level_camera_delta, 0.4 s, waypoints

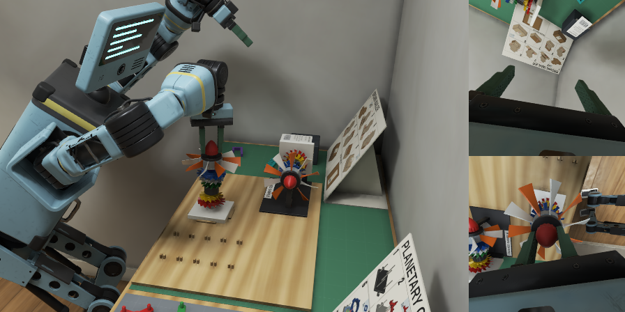R -55 493 1205, 0 100 0, -99 0 -17, 35. L 37 236 1465, 70 71 8, -11 0 99, 110. Base. Camera 1503, 1 39 92, 100 -2 0

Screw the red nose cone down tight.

R500499500500413500515 L500500500 B500500500
